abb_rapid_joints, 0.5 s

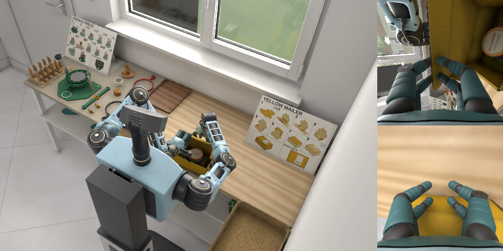R joints 64 3 -67 53 -122 75 -46, 592 23 70, 17 21 -96, 3 -98 -21, 30, tips 18 -23 131, 19 23 131, -19 23 131, -19 -23 131. L joints 102 8 -125 132 -162 111 -47, 440 35 226, 97 3 -24, -24 -1 -97, 0, tips 19 1 128, 19 -13 130, -19 -12 130, -19 1 127. Torso joints 680. Base. Camera -536 -533 1492, 60 34 -72, 52 -85 3
T_ROB_R: MoveAbsJ [63.9,2.6,-66.7,53.3,-122.0,74.8,-45.9], vmax, fine, tool0;
T_ROB_R: g_MoveTo 29.8;
T_ROB_R: Set_thumb [18.2,-22.9,131.2];
T_ROB_R: Set_index [18.6,23.2,131.3];
T_ROB_R: Set_middle [-18.6,22.5,131.4];
T_ROB_R: Set_ring [-18.6,-22.7,130.9];
T_ROB_L: MoveAbsJ [101.7,8.4,-125.0,132.1,-161.6,110.9,-47.1], vmax, fine, tool0;
T_ROB_L: g_MoveTo 0.0;
T_ROB_L: Set_thumb [18.7,1.2,128.0];
T_ROB_L: Set_index [18.6,-12.7,130.2];
T_ROB_L: Set_middle [-18.6,-12.2,130.1];
T_ROB_L: Set_ring [-18.6,1.4,127.2];
Set_torso [680.2];
Set_base [0.0,0.0,0.0];

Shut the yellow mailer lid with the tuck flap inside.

T_ROB_R: MoveAbsJ [64.0,2.2,-66.7,52.3,-121.8,74.6,-46.5], vmax, fine, tool0;
T_ROB_R: Set_index [18.6,23.1,131.3];
T_ROB_R: Set_middle [-18.6,22.4,131.2];
T_ROB_R: Set_ring [-18.6,-22.2,130.8];
T_ROB_L: MoveAbsJ [100.6,-0.3,-133.5,127.7,-162.6,114.2,-37.4], vmax, fine, tool0;
T_ROB_L: Set_thumb [18.7,-4.8,126.0];
T_ROB_L: Set_index [18.6,8.1,119.1];
T_ROB_L: Set_middle [-18.6,7.4,119.5];
T_ROB_L: Set_ring [-18.6,-7.9,122.6];
Set_base [0.1,-0.1,0.0];
